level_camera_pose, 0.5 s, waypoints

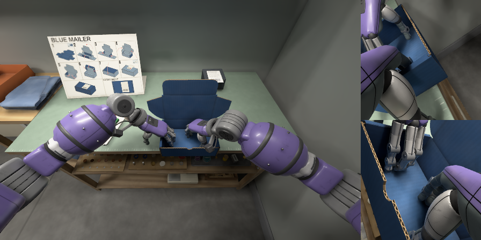R 63 501 308, 0 100 0, -65 0 76, 56, tips 15 13 125, 21 85 126, 4 84 125, -12 91 121. L -90 496 295, -6 100 0, -100 -6 -1, 84, tips 15 -3 124, 21 -102 125, 4 -102 125, -13 -101 121. Base. Head 0 50. Camera 519, 0 77 64, 100 0 0
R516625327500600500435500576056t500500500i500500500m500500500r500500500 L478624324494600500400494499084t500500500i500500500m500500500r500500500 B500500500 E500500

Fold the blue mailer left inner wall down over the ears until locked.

R516628327501600500435501576061t500497500i500502500m500504500 L478624324494600500400494499076i500509500m500509500r500508500
